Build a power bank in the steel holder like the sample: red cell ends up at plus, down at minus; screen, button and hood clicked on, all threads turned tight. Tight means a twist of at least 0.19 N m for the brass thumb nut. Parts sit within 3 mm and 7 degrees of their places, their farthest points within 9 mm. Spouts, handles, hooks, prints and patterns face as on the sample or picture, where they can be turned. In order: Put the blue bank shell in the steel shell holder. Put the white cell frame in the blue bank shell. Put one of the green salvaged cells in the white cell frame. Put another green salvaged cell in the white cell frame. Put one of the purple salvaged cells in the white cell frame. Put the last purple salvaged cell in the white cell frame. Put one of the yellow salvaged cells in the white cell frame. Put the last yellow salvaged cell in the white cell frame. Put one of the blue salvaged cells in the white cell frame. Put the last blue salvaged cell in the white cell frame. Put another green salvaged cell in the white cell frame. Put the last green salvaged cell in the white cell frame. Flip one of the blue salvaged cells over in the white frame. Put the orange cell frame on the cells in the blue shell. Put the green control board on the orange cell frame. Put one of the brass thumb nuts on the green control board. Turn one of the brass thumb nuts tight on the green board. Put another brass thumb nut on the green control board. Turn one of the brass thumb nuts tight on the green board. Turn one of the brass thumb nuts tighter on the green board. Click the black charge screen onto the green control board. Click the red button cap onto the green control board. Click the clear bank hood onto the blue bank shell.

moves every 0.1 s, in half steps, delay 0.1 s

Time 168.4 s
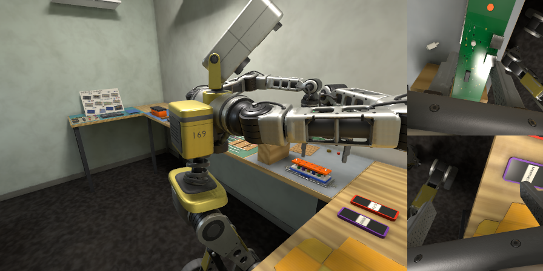C519 R602578407500600500590500457110e597526335 L614579461499600500420500440043e560520511

L521594456501502499500
L514598475
L507580487
L501554496499500499500
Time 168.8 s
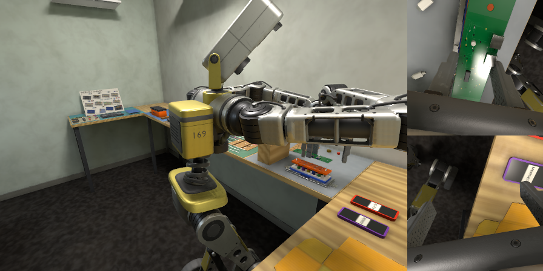C519 R602578407500600500590500457110e597526335 L619599453499600501419500441043e565531500

L500528500
hold
hold
hold
L500506503
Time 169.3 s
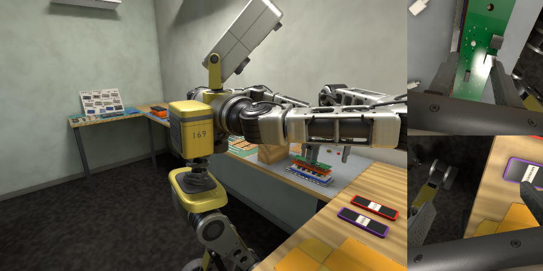C519 R602578407500600500590500457110e597526335 L619604452500600500419500441043e566535499

L500512503
L500514503501498501500
L501510501
L500506500500500500500
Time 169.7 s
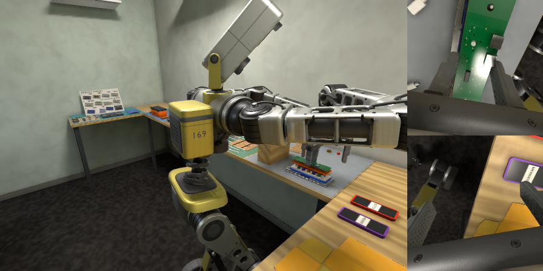C519 R602578407500600500590500457110e597526335 L619607453500600501420500440043e566536499

hold
hold
hold
L500506500500500500490
L500510500500500500510
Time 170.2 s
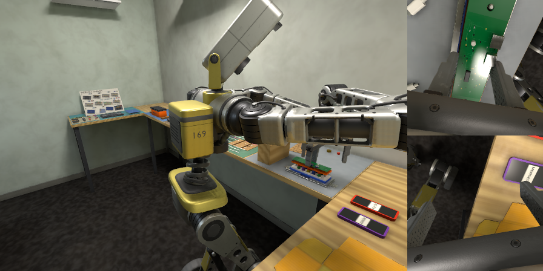C519 R602578407500600500590500457110e597526335 L619607453500600501420500440043e566537499

hold
L500502500
hold
L500498500
L500482500
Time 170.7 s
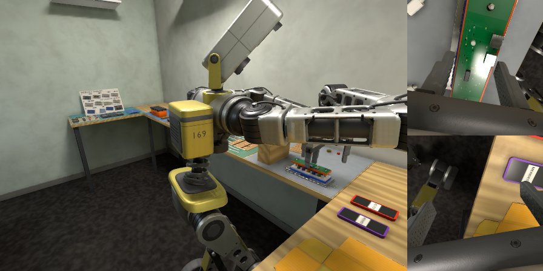C519 R602578407500600500590500457110e597526335 L619609453500600501420500440053e566537499

L500458500
L500428500e499452501
L500406500e496444504
L499394504e491446508
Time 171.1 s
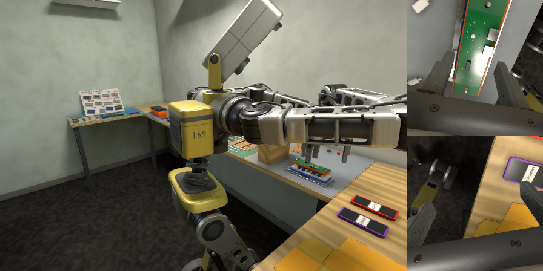C519 R602578407500600500590500457110e597527335 L619600453500600500420500440053e565532499

L496394513500498500500e490446510
L489406534499492501500e483452528
L481422558499488501483e474456548
L474450582500482500500
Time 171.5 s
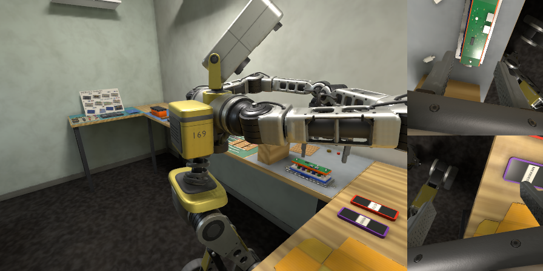C519 R602578407500600500590500457110e597526335 L618577456500600500421500438053e563520503

L470476597500480500500
L470492603501478501500
L467498603501478501500
L467500603500478500500
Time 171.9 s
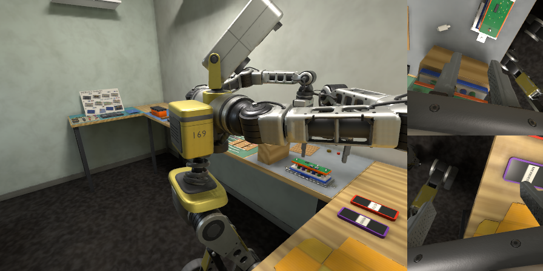C519 R602578407500600500590500457110e597526335 L612570477500600500431500427036e554515520

L467502603500478500500
L467502603500478500500
L468500602500478500500
L468502604501478501500
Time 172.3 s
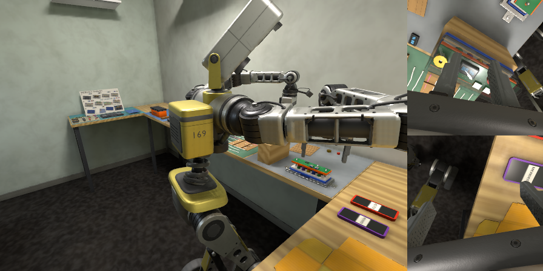C519 R602578407500600500590500457110e597526335 L605570499500600500445500417036e542516535

L467506603501478501500
L470522597500480500500e447510535
L473544589500482500500
L480568571500484500500
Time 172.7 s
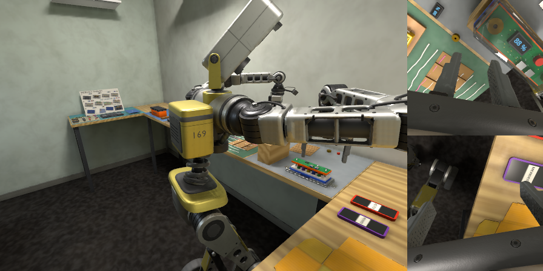C519 R602578407500600500590500457110e597526335 L598572522500600500459500409036e529518544

L484590549500490500500
L491602528500494500500
L499606510
L499606501
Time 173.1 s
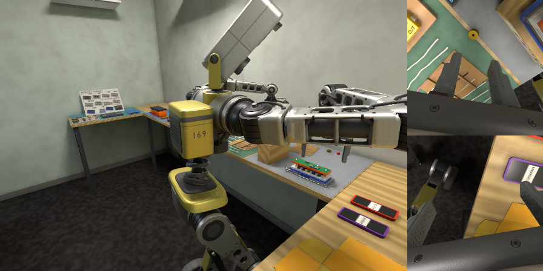C519 R602578407500600500590500457110e597526335 L595591534500600499467500406036e524527549

L499602499
L500578500e514528494
L500552500
L501524499
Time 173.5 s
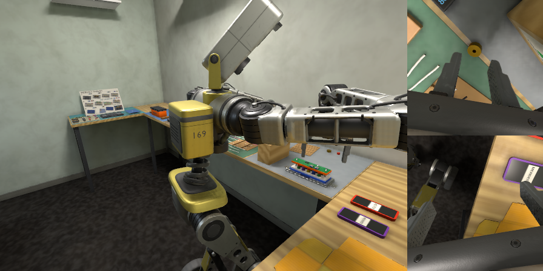C519 R602578407500600500590500457110e597526335 L594612534500600500467500405036e527535548

hold
hold
hold
hold
L499512501
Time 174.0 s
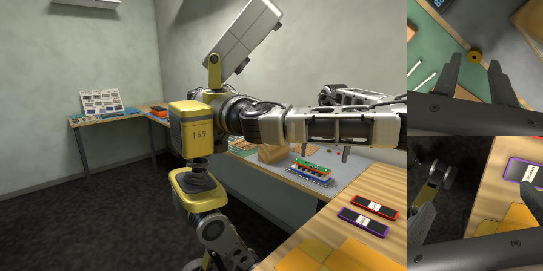C519 R602578407500600500590500457110e597526335 L595615534500600500467500406036e528537548

L499524501
L499528501
L500522500
L500512500
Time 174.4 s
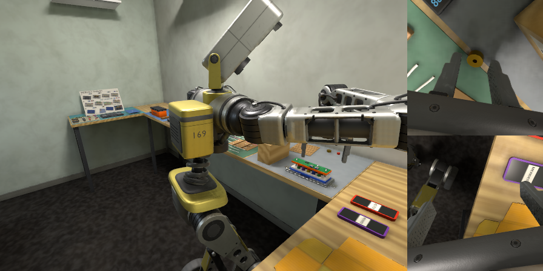C519 R602578407500600500590500457110e597526335 L594619534500600500467500405036e528539548

L500504500
hold
L500500500501500501464
hold
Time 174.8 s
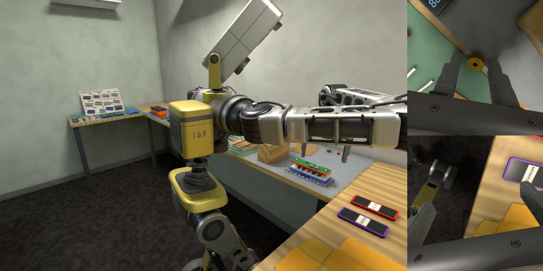C519 R602578407500600500590500457110e597526335 L594621534500600500467500405036e528539547

L500500500500500500500
hold
L500498500
L501482499
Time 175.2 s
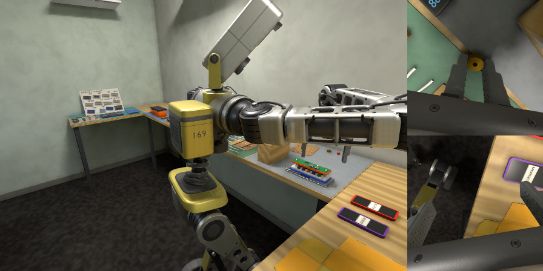C519 R602578407500600500590500457110e597526335 L594621534500600500467500405020e528539547

L501460499
L500432497
L501408496
L503396492500498500500
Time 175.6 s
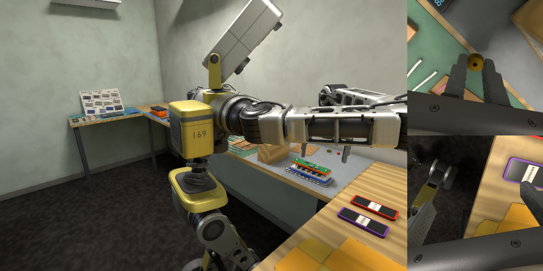C519 R602578407500600500590500457110e597526335 L594612534500600500467500406020e527536548

L504394484500496500500
L504398476499496501500e501450493
L507400468499494501500
L510404456500492500500
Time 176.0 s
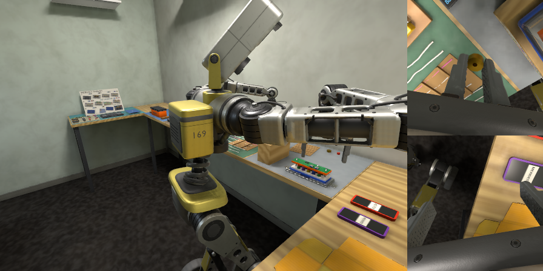C519 R602578407500600500590500457110e597526335 L595589531500600500469500405020e526526548

L512412446501490501500
L514422435501488501500
L519432425500486500500
L520448412500484500500
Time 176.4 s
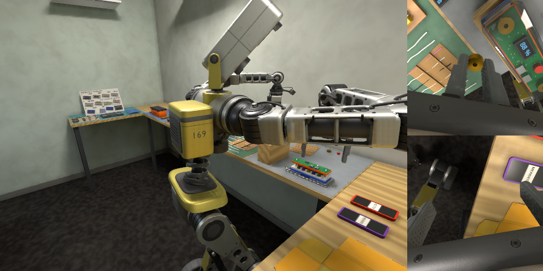C519 R602578407500600500590500457110e597526335 L598570519500600500477500403019e530516543

L522462405500482500500
L523478401500480500500
L523492398497480500500e550480448
L525508400499480499500
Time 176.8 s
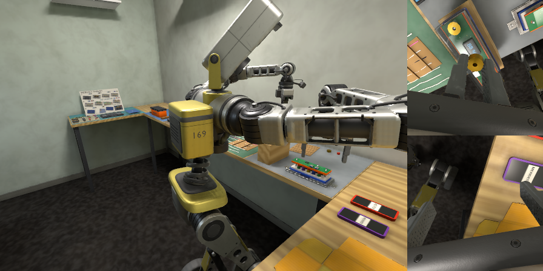C519 R602578407500600500590500457110e597526335 L602561498500600501490501400019e540511534

L525524403500482500500
L522546411500484500500
L517566424499486499500
L513584442499488499500
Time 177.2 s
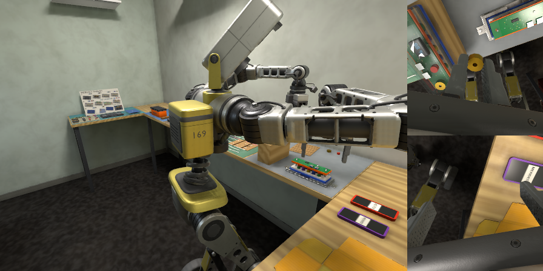C519 R602578407500600500590500457110e597526335 L607566477499600501504501400019e551510522

L509594458500492500500
L506598475500496500500
L503596486499498499500
L501576493499498499500
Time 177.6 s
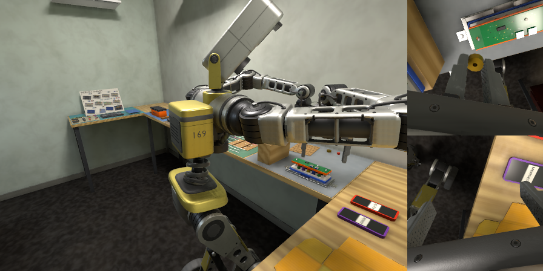C519 R602578407500600500590500457110e597526335 L609586467499600500511501401019e557519516

L501550496
L501524499
hold
L499500501
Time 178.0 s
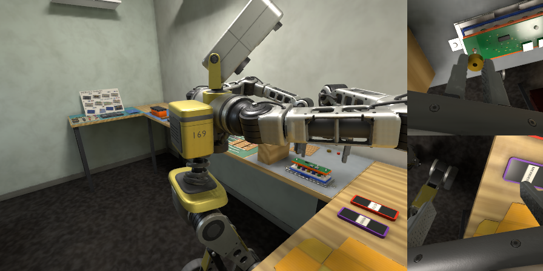C519 R602578407500600500590500457110e597526335 L609598466500600500512500401019e559525515

hold
L500502500
L500510500
L500522500
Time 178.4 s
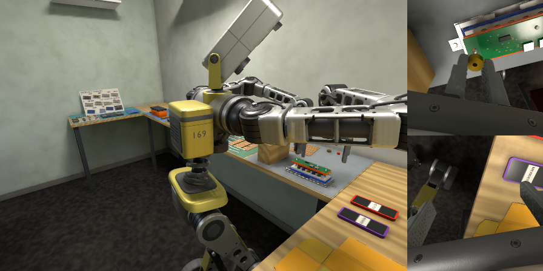C519 R602578407500600500590500457110e597526335 L609598466500600500512500401019e559526515

L501528501
L500528500
L500524500
L501516499500506500500
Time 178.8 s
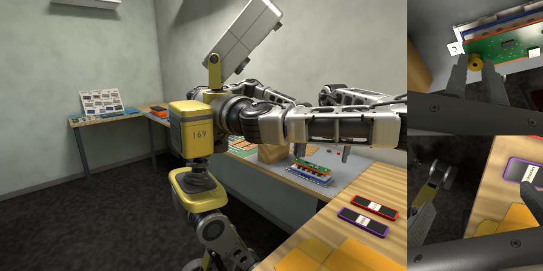C519 R602578407500600500590500457110e597526335 L609604466500600500512500401019e560529515

L501508499500542500500
L500506500500582500500e501504499
L500506500500600500500
L500506500500602500500
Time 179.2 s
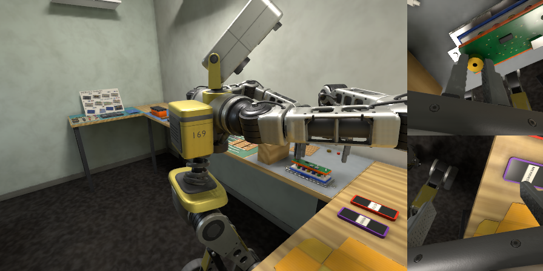C519 R602578407500600500590500457110e597526335 L609605466500600500481500402019e560530514

L500506500500602500500
L500504500500604500500
L500504500499604501500
L500504500499602501500
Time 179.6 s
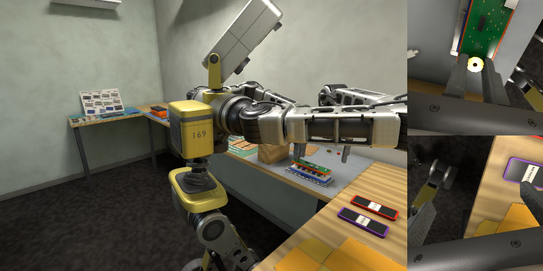C519 R602578407500600500590500457110e597526335 L609605466500600501418501443019e560531515

L500504500500602500500
L501504501500604500500
L501504501499604501500
L501504501500602500500e501500499
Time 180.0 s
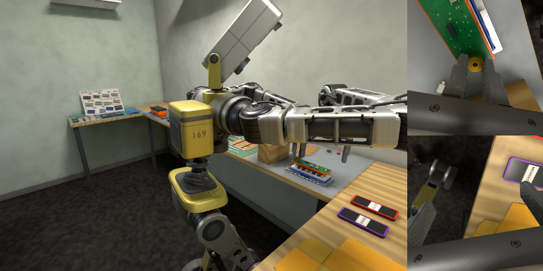C519 R602578407500600500590500457110e597526335 L609605466500600501401500517019e560533515

L500504500500602500500
L500504500500604500500
L500504500500604500500
L500504500500604500500
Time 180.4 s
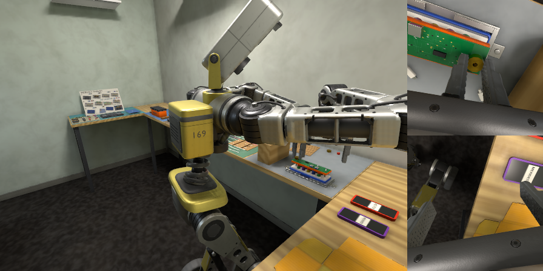C519 R602578407500600500590500457110e597526335 L609605466500600500441500581019e559533516

L501504499500602500500
L501504499500602500500
L501504499500604500500
L500504500500596500500
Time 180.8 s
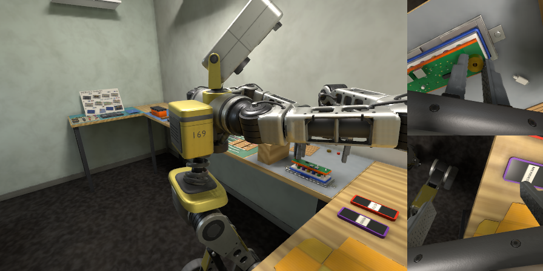C519 R602578407500600500590500457110e597526335 L609605466500600500514500599019e559535516

L500504500500560500500
L500504500500522500500
hold
hold
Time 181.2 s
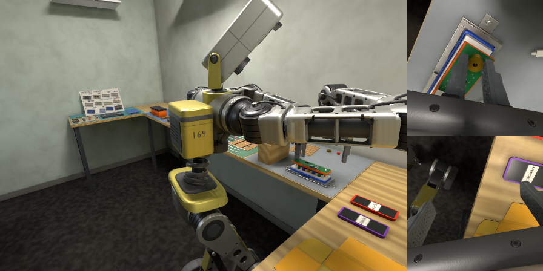C519 R602578407500600500590500457110e597526335 L609605466500600500556500583019e559535516

L501504499500460500510
L500504500500416500508
L500502500500400500500e503494497
L500500500500400500500
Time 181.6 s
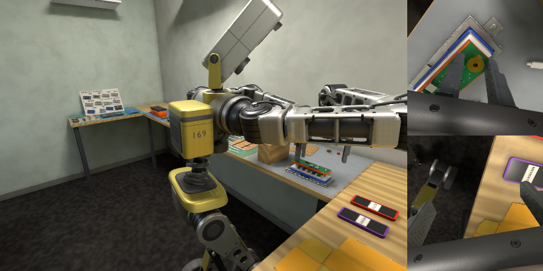C519 R602578407500600500590500457110e597526335 L609606466500600500529500596027e559536516

L500500500500400500500
L500500500500400500500
L500498500500400500500
L500500500500400500500e501488496
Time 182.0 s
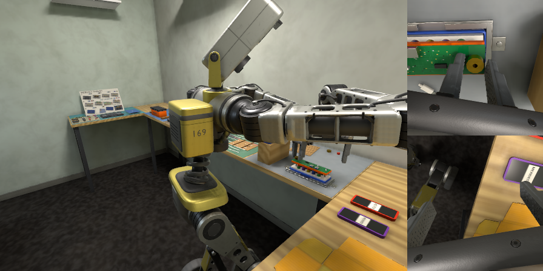C519 R602578407500600500590500457110e597525335 L609606466500600500455500589027e559534516

L500500500500400500500
L500500500500400500500
L500500500500400500500
L500500500500400500500
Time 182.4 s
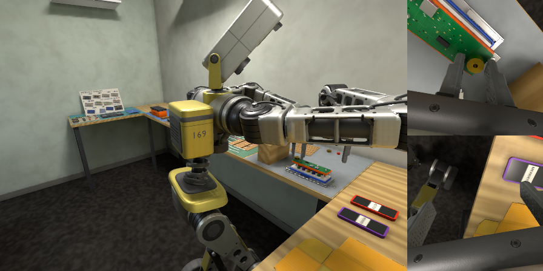C519 R602577407500600500590500457110e597526335 L609606466500600500406500534027e560533515

L500500500500400500500
L500500500500400500500
L500500500500400500500
L500500500500400500500
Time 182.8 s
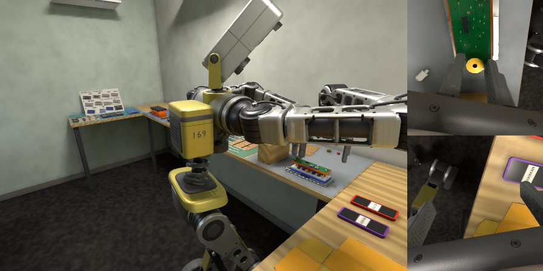C519 R602578407500600500590500457110e597526335 L609606466500600500409500460027e560532515

L500500500500398500500
L500500500500398500500e501488496
L500500500500400500500
L500500500500400500500
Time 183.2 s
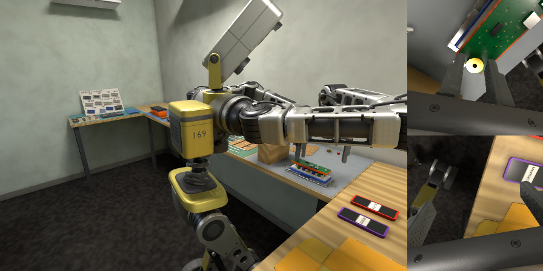C519 R602578407500600500590500457110e597526335 L609606466500600500462500407027e560531514

L499500499500400500500
L500500500500414500473
L500500500500484500500
L500500500500560500500
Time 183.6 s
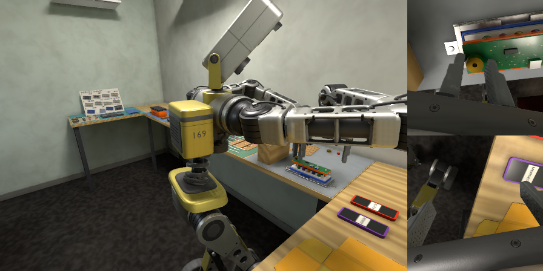C519 R602578407500600500590500457110e597526335 L609606466500600500532500405027e560529514

L500500500500596500500
L500500500500600500500
L500500500500600500500
L500500500500602500500
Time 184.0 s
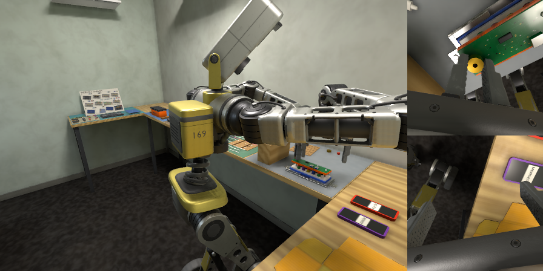C519 R602578407500600500590500457110e597526335 L609606466500600500475500403019e560531515

L500500500500602500500
L500500500500600500500
L500500500500600500500e501502499
L500500500500600500500
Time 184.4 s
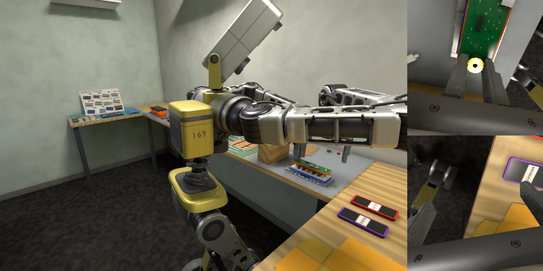C519 R602578407500600500590500457110e597526335 L609606466500600500415500447019e560532515

L500500500500600500500
L500500500500600500500
L500500500500600500500
L500500500500602500500
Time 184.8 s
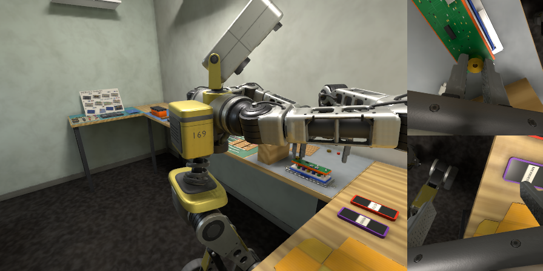C519 R602578407500600500590500457110e597526335 L609606466500600501402500520019e560533515

L500500500500602500500
L500500500500600500500
L500500500500600500500
L500500500500600500500e500498500
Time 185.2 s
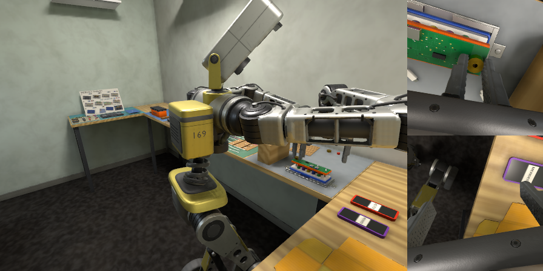C519 R602578407500600500590500457110e597526335 L609606466500600500443500582019e559535516

L500500500500600500500
L500500500500602500500
L500500500500602500500
L500500500500594500500
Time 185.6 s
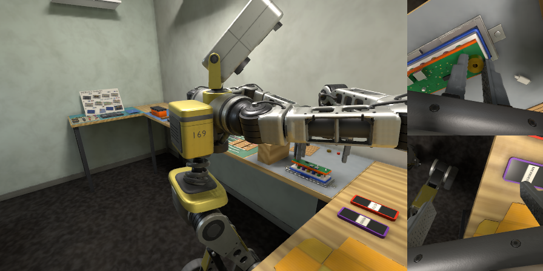C519 R602578407500600500590500457110e597526335 L609606466500600500516500599019e559535516

L500500500500558500500
hold
hold
hold
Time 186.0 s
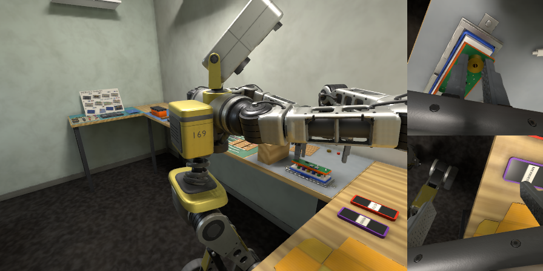C519 R602578407500600500590500457110e597526335 L609606466500600500557500582019e559536516

L500500500500458500510
L500500500500416500508
L500500500500400500500
L500500500500400500500e503490494
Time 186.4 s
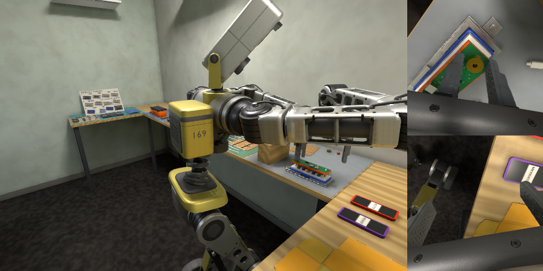C519 R602578407500600500590500457110e597526335 L609606466500600500530500596027e559535516

L500500500500400500500
L500498500500400500500
L500498500500400500500
L500500500499400501500
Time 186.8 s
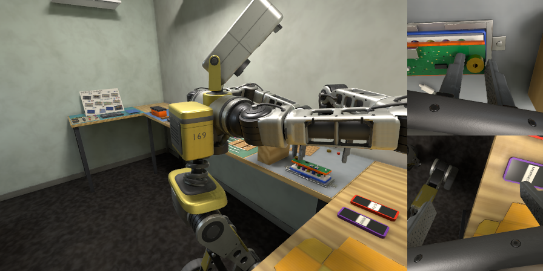C519 R602578407500600500590500457110e597527335 L609606466500600501456500590027e560534515

L500500500500400500500
L500500500500398500500
L500500500500398500500
L499500501500400500500
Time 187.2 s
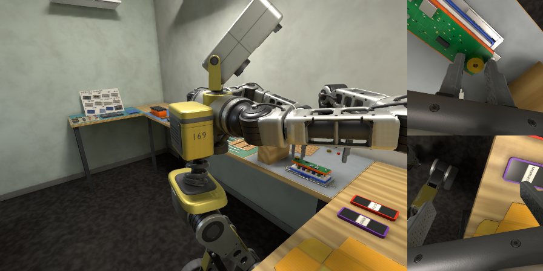C519 R602578407500600500590500457110e597527335 L609606466500600500406500534027e560533515

L500500500500400500500
L500500500500400500500
L500500500500400500500
L500500500500400500500
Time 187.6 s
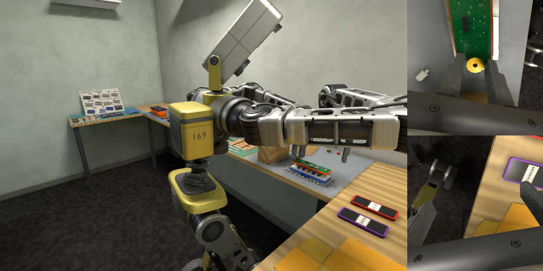C519 R602578407500600500590500457110e597527335 L609606466499600500408500460027e560532515

L500500500501400499500
L500500500501400499500e503484494
L500500500500400500500
L500500500500398500500
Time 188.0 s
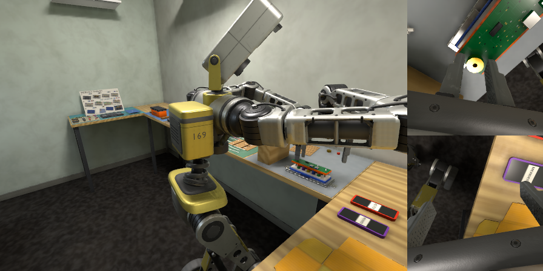C519 R602577407500600500590500457110e597527335 L609606466500600500461500408027e560531514

L499502499500398500500
L501500499500414500473
L500500500500484500500
L500500500500560500500
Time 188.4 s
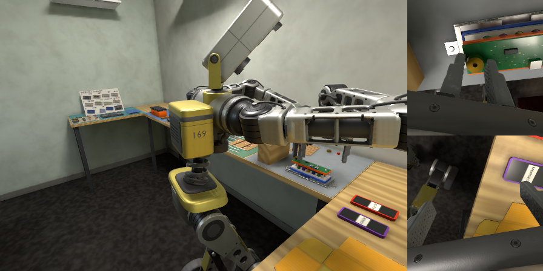C519 R602578407500600500590500457110e597526335 L609606466500600500532500405020e560529514

L500500500500594500500
L500500500500600500500
L500500500500602500500
L500500500500602500500
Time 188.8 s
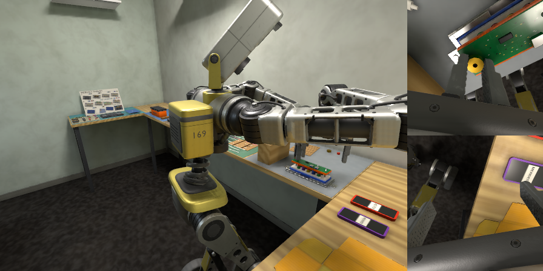C519 R602578407500600500590500457110e597526335 L609606466500600500475500403019e560531514

L500500500500600500500
L500500500500600500500
L500500500500600500500
L500500500500600500500
